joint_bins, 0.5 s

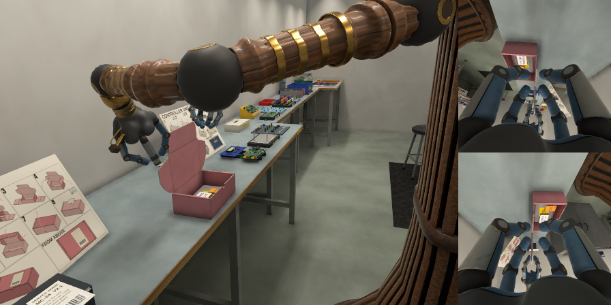R joints 44 80 -90 79 107 -75 -106, 774 -174 1061, -7 48 -87, -73 58 37, 31, tips 0 -25 178, 26 0 178, 0 26 178, -25 0 178. L joints 48 78 -89 80 104 -76 -104, 769 218 1046, -4 -49 -87, 66 64 -39, 35, tips 0 27 178, 26 0 177, 0 -27 177, -25 0 178. Torso joints 434. Base. Camera 179 1040 1362, 36 -88 -31, -93 -36 -4

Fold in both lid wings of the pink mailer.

126 124 129 119 128 127 121 42 128 128 128 128 128 128 128 128 128 128 128 128 122 127 131 120 129 126 117 33 128 125 127 124 128 126 128 133 126 133 128 126 128 128 128 128
